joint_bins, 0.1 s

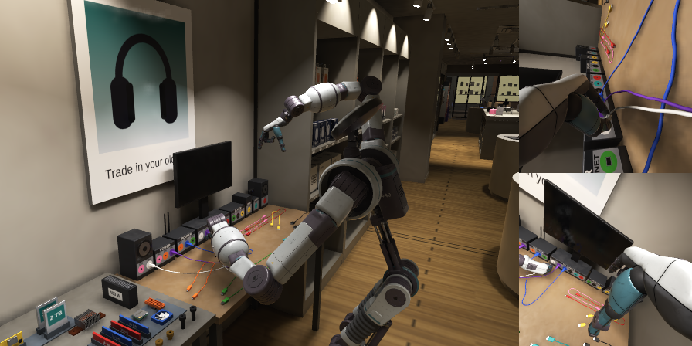R joints 8 142 40 123 -75 56 -113, 584 -141 508, 0 0 -100, 100 0 0, 85, tips 21 -14 152, 22 129 153, 8 55 93. L joints 51 39 -33 102 63 -43 -74, 798 143 55, 76 -5 -65, -3 99 -11, 0, tips 19 -45 153, 25 -71 155, 9 -56 78. Torso joints 486. Base. Camera -321 1540 835, 49 -84 -24, -86 -50 1

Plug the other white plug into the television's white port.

128 128 128 128 128 128 128 184 128 128 128 128 128 128 128 128 128 128 128 128 128 128 128 128 0 128 128 128 128 128 128 128 128 128 128 128 128 128
